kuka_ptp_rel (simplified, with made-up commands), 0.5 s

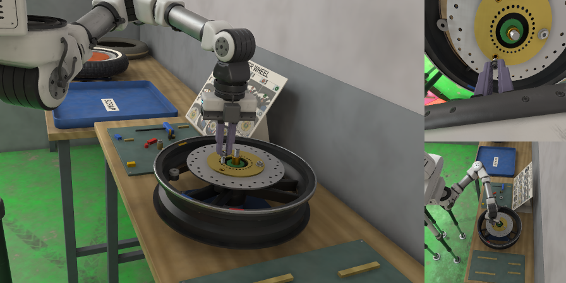R joints -54 110 86 126 72 81 -148, 612 -75 175, 0 0 -100, 97 -24 0, 10. Torso joints 647. Base. Camera 249 -801 541, 38 83 -40, 92 -38 8

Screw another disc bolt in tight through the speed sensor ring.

PTP_REL {A1 0.33, A2 -0.50, A3 1.36, A4 0.35, A5 1.22, A6 -0.87, A7 -0.41}
GRIP(0.0)
